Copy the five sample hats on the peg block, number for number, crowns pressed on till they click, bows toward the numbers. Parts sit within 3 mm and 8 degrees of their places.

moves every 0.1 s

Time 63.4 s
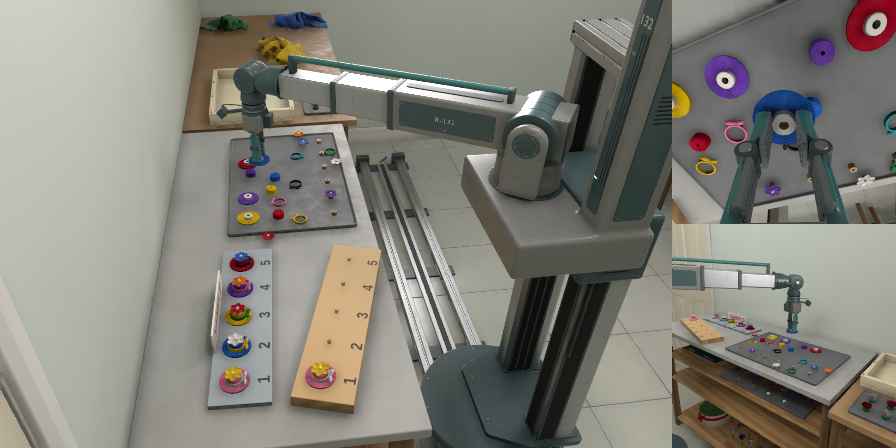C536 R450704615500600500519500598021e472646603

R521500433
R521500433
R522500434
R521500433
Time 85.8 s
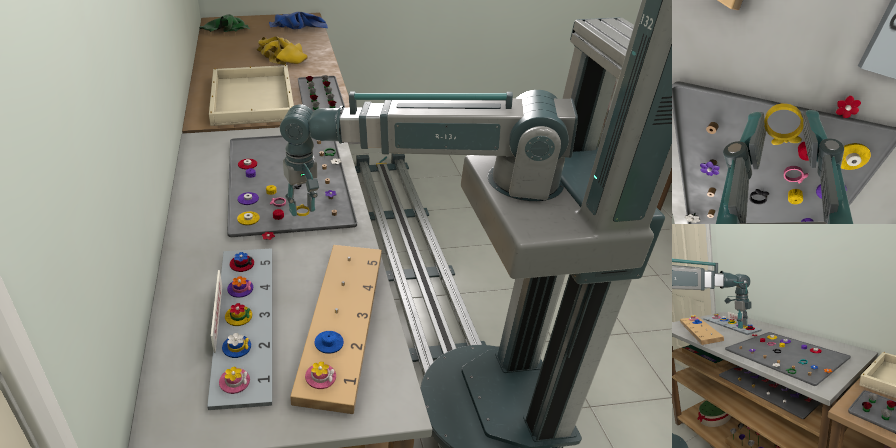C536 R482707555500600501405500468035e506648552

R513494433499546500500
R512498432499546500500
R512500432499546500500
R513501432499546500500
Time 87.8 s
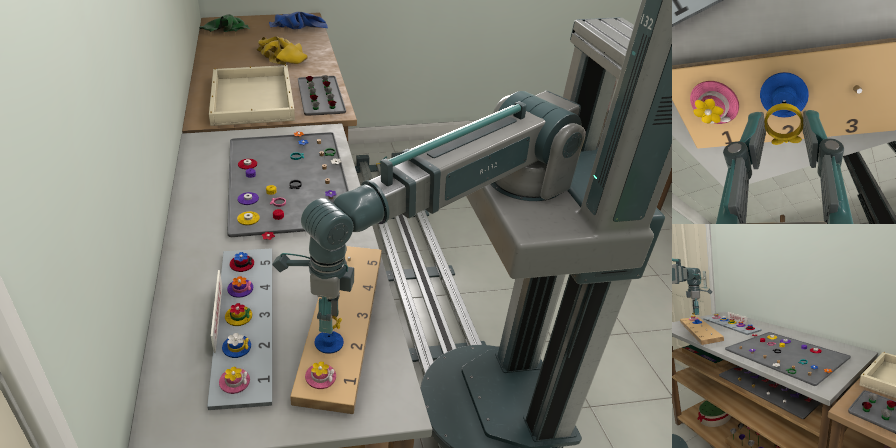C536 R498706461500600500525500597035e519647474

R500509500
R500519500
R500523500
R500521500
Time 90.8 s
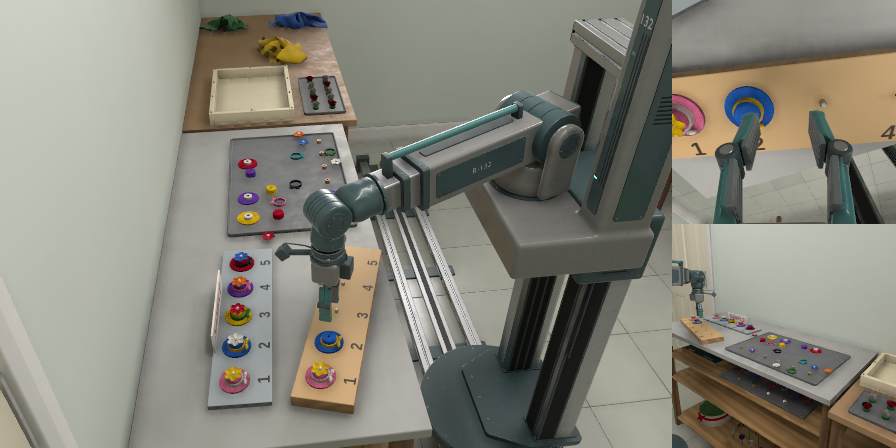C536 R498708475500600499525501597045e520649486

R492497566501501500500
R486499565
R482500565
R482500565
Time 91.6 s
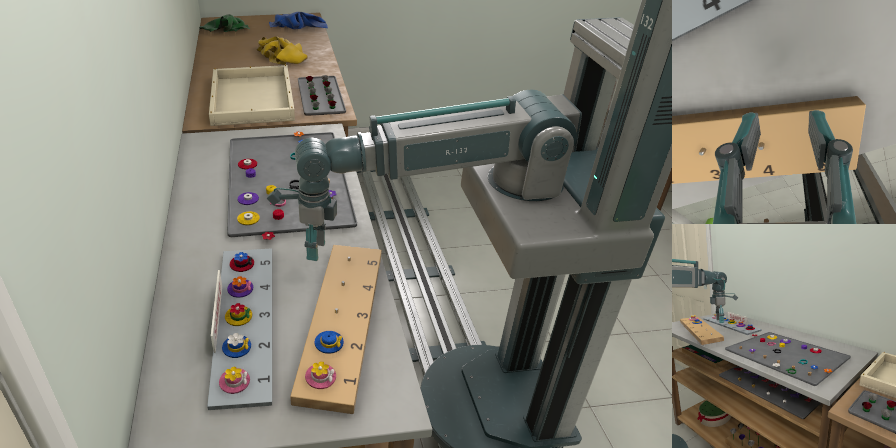C536 R490707520501600499526501597045e515648523

R497501568
R501500568
R504500568
R508500567
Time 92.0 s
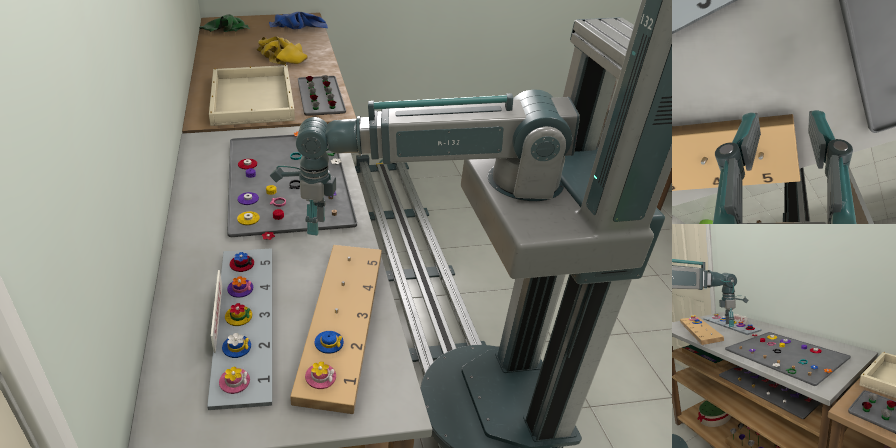C536 R491707544500600499526501597045e515648541

R511500567
R514501566
R517501565
R518501565
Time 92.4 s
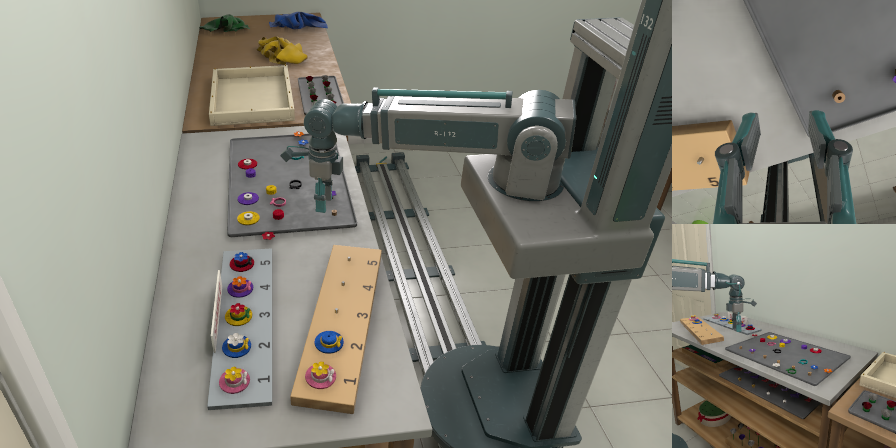C536 R496707567500600499526501597045e519648559

R518500565
R513500566
R507500567501501500500
R502501568
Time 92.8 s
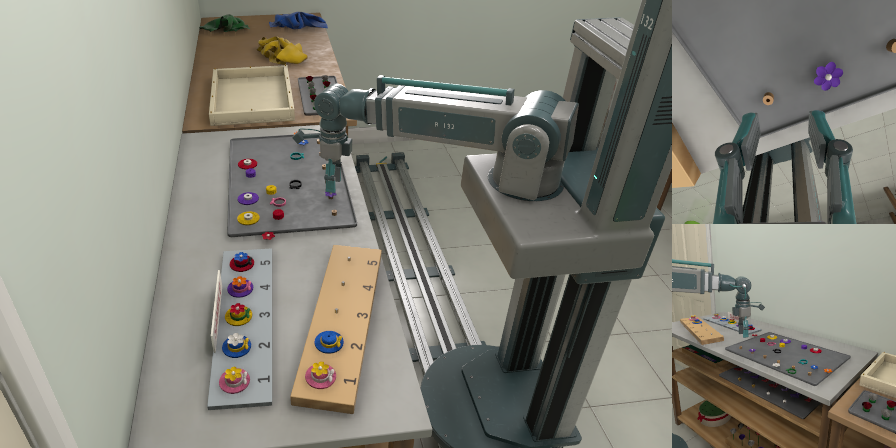C536 R501707589500600499526501596045e523648577

R500502568
R499505568
R499508568
R500511567
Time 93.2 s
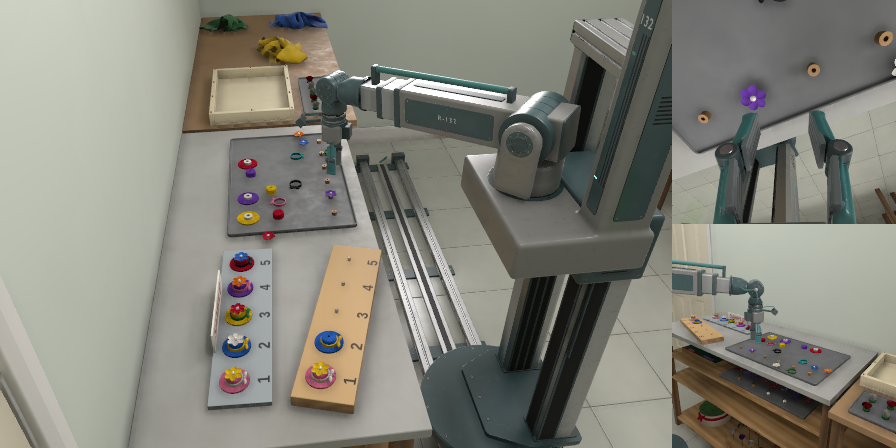C536 R502709613500600499527501596045e521649598

R500513566
R500513563
R500511559
R501507549
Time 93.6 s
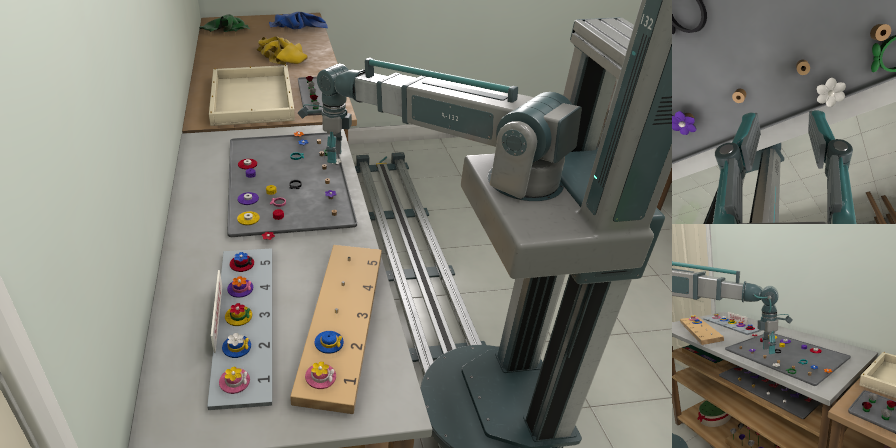C536 R502713635500600500527500596045e520653618

R501503538
R500501522
hold
hold
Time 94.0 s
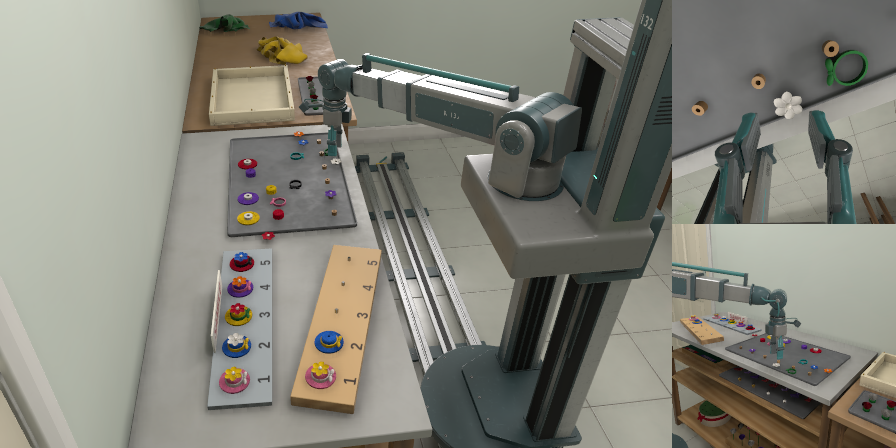C536 R502714645500600500527500596045e519654627

R500500500
hold
R500502500
R502510501
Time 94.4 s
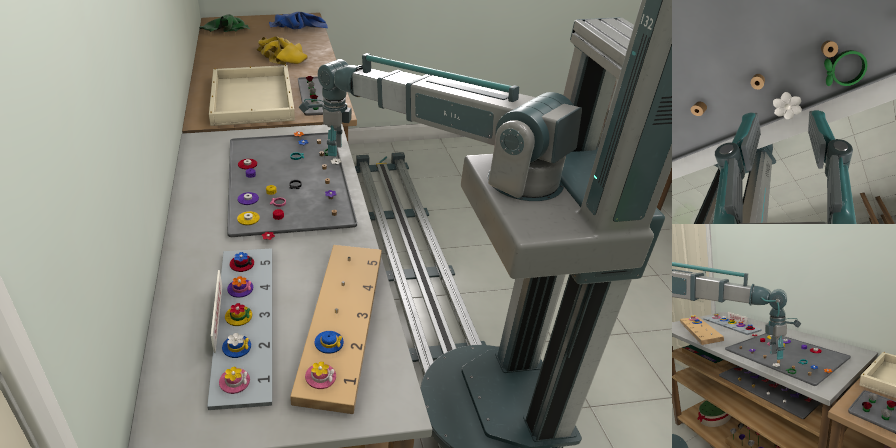C536 R502714645500600500527500596045e519654627

R503520502
R503525503
R501524502
R500516501
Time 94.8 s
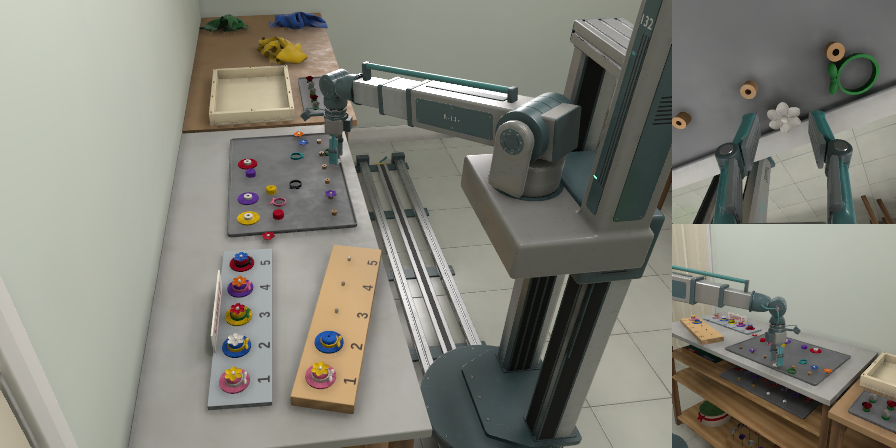C536 R503722646500600500527500596045e520660627

R500510500
hold
hold
R500501500
R500500500500500500460
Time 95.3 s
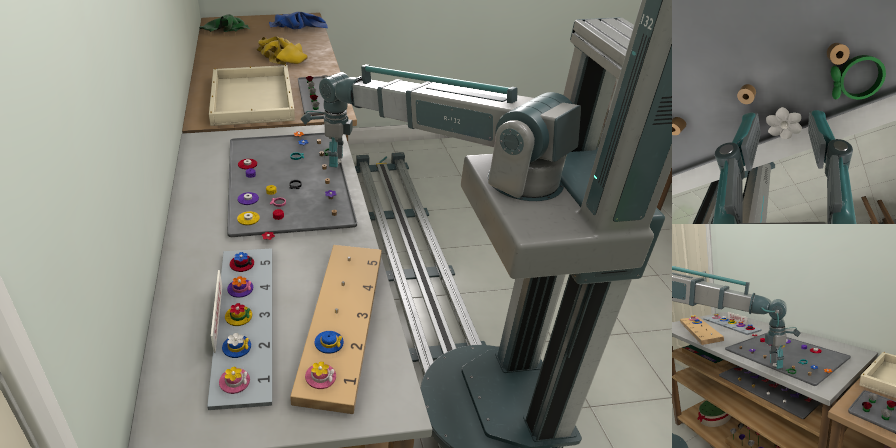C536 R503724646500600500527500596045e520663627

R500500500500500500460
R500500500500500500460
R500500500500500500462
hold
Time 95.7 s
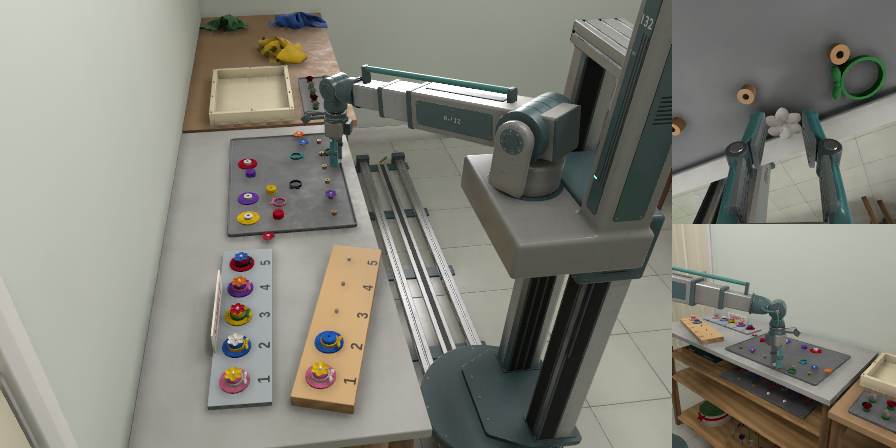C536 R503724646500600500527500596033e520663627

hold
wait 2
R500490500
R500478498
R500465491500499500500
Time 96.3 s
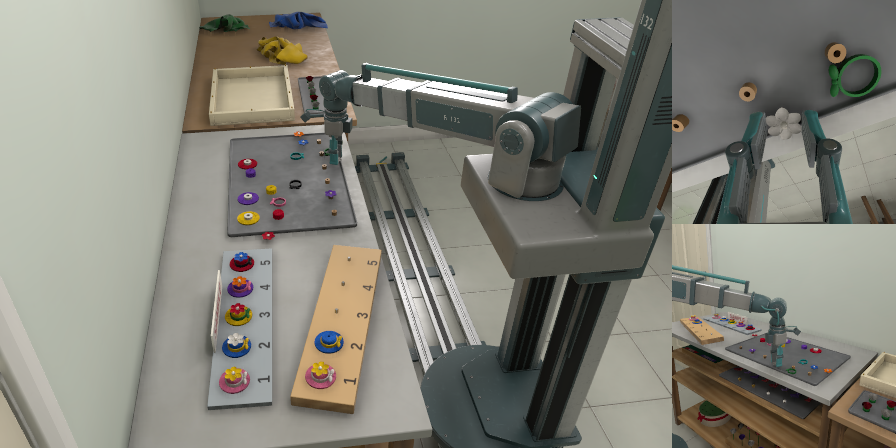C536 R503721646500600500527500596032e520660627

R500459480500498500500
R500460464500497500500
R499467449500495500500
R500478438500495500500
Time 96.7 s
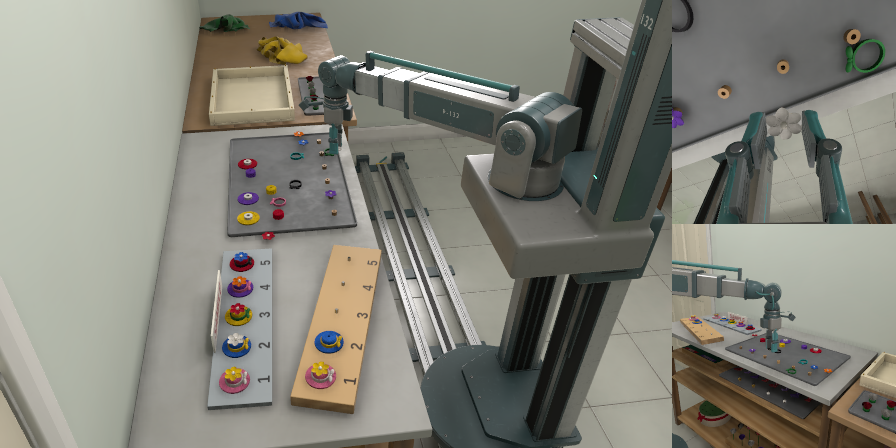C536 R503707635500600501524499597032e520649617

R499487433499494500500
R499494431499494500500
R499498431499494500500
R499500431499495500500
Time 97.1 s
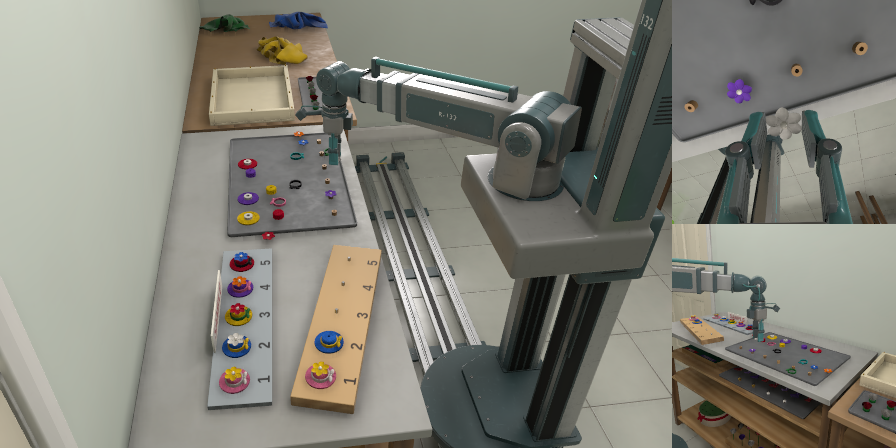C536 R502704612500600501517499599032e522646596

R499500431499495500500
R499500431499494500500
R497500431500494501500
R490501433500494501500
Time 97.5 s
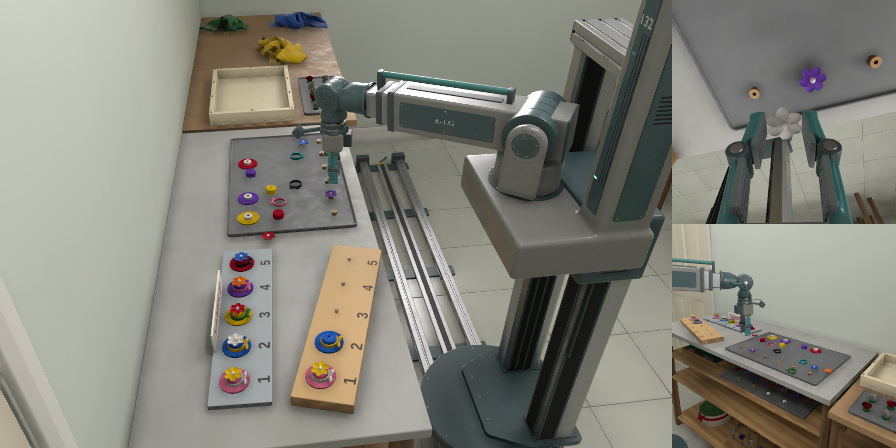C536 R501704588500600501510499599032e523646576

R482501434499495500500
R478500435499495500500
R479500434499495500500
R482500433499494500500
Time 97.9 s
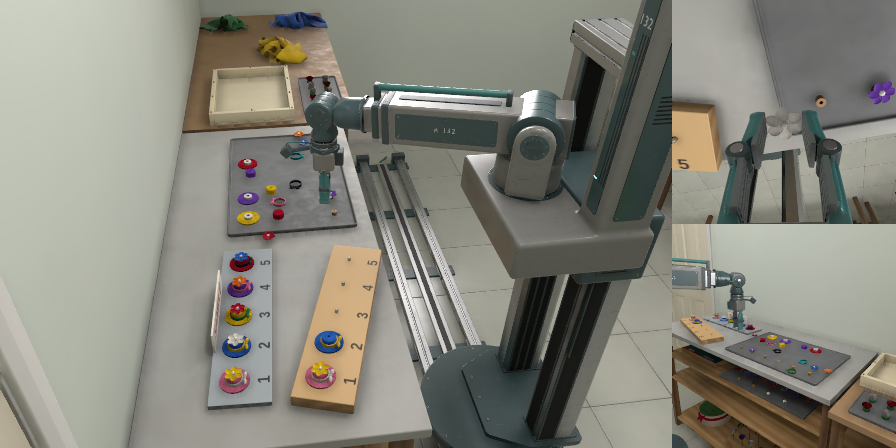C536 R495704565500600501504499600032e519646557

R485500432499494500500
R488500432499494500500
R492500431499494500500
R496500431499495500500
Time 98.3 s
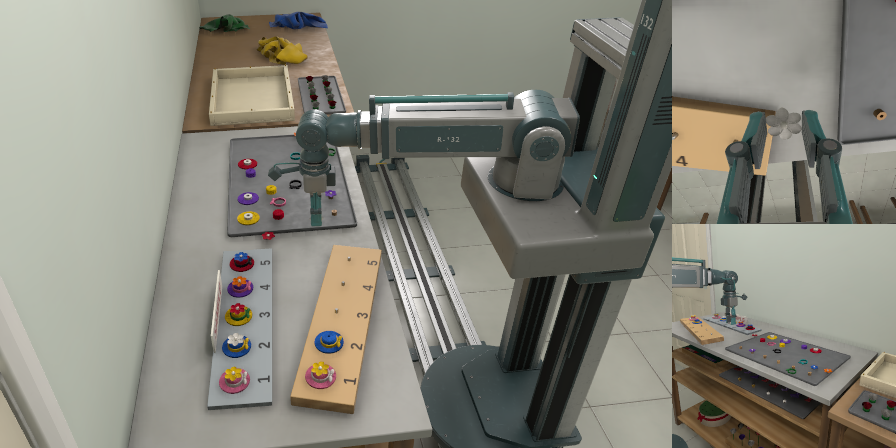C536 R490704541500600501497499600032e515645539

R499501431499495500500
R503501431499495500500
R506500431499494500500
R510500431499494500500
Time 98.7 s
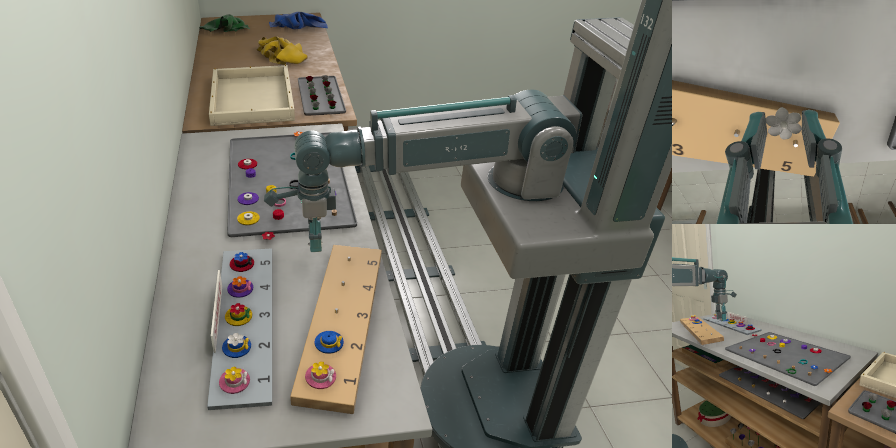C536 R491704517500600501490499600032e515646520

R513500432499494500500
R517500433499494500500
R519500434499495500500
R516500433499495500500
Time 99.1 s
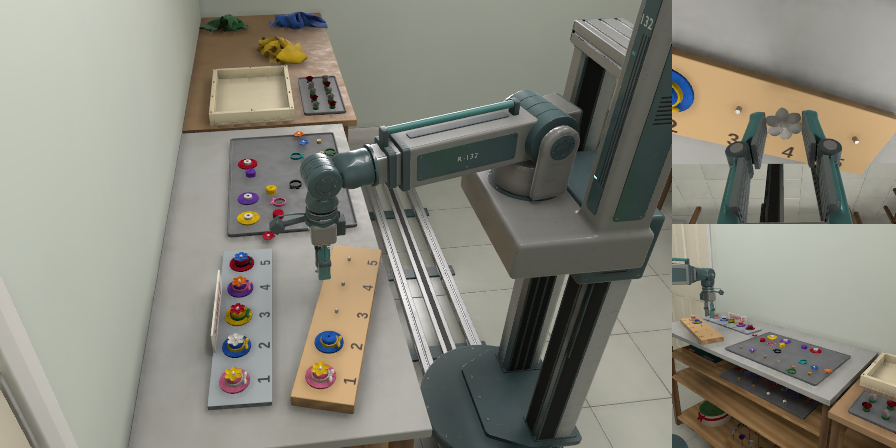C536 R496704494500600501483499599032e519646501

R511500433499495500500
R505500434499495500500
R501501439499495500500
R499501449
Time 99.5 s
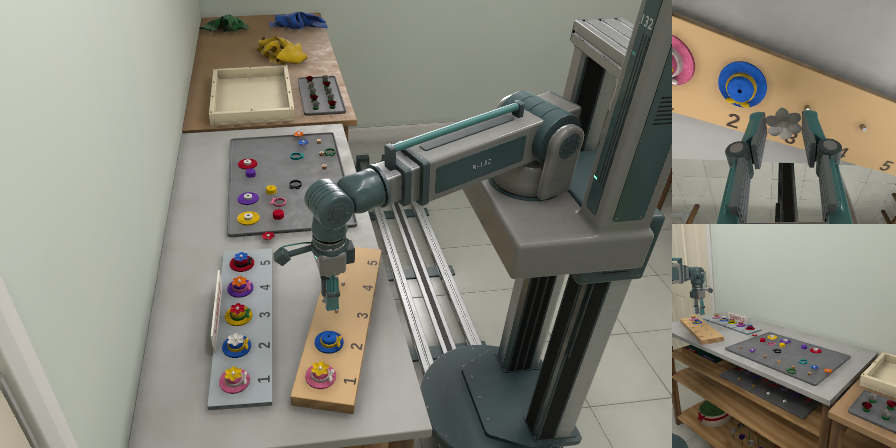C536 R499704471500600501477499597032e521646483

R498500461499498500500
R499500476
hold
hold
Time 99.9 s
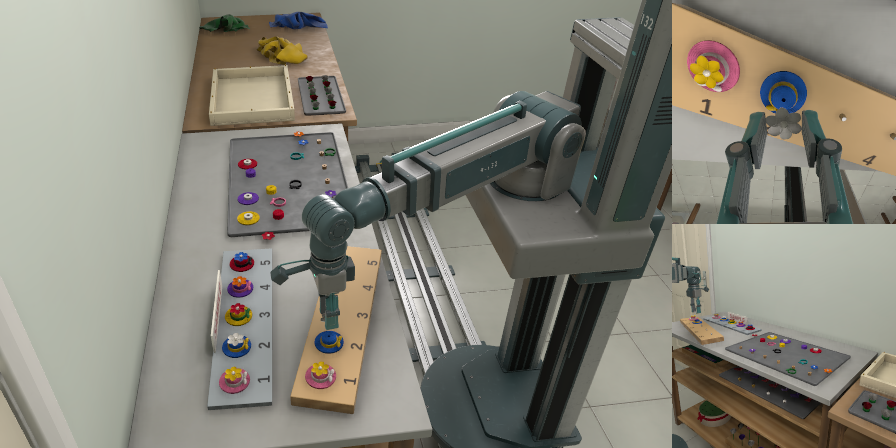C536 R498704461500600500476500597032e519646474

hold
hold
R499510501
R499519501
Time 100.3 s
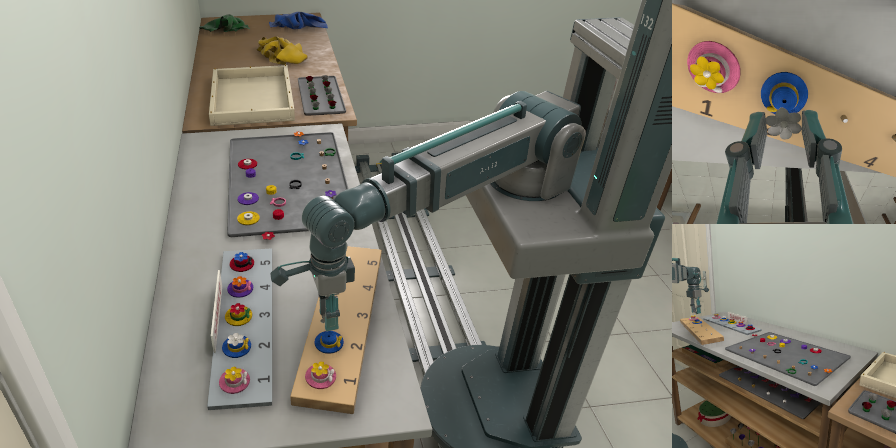C536 R498706461500600500476500597032e519646474

R499524501
R500521500
R500516500
R500512500
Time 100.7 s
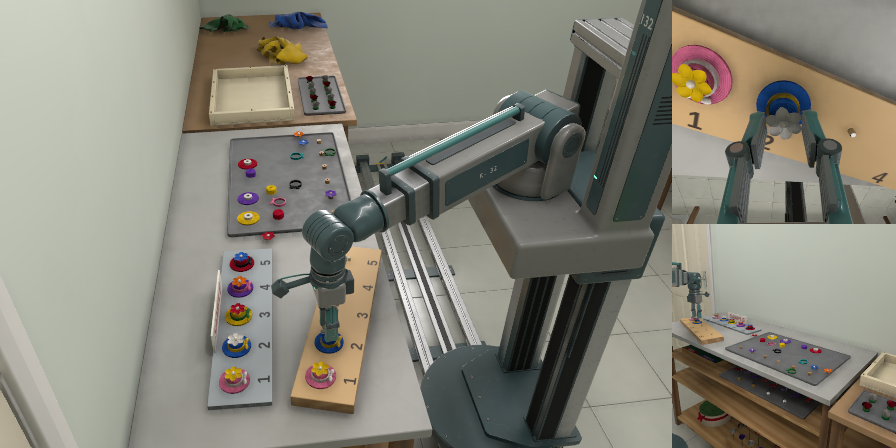C536 R498713461500600500476500597032e519652474

R500509500
R500507500
R500506500
R500504500
